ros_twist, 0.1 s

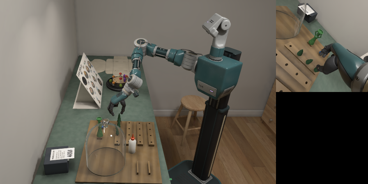R 530 -285 127, -1 -1 -100, 92 -38 -1, 38, tips 15 21 124, 24 73 125, 6 73 126, -10 41 66, -22 39 59. Base. Camera 1236 729 965, -57 -67 -49, -78 62 6

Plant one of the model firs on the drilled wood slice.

twist: {linear: {x: 0.105, y: 0.184, z: -0.081}, angular: {x: 0.00, y: 0.00, z: 0.00}}
gripper: {position: 0.037}
thumb: {thumb_x: 0.000, thumb_y: 0.000, thumb_z: 0.000}
index: {index_x: 0.000, index_y: 0.000, index_z: 0.000}
middle: {middle_x: 0.000, middle_y: 0.000, middle_z: 0.000}
ring: {ring_x: 0.000, ring_y: 0.000, ring_z: 0.000}
little: {little_x: 0.000, little_y: 0.000, little_z: 0.000}
cmd_vel: {linear: {x: 0.000, y: 0.000}, angular: {z: 0.00}}
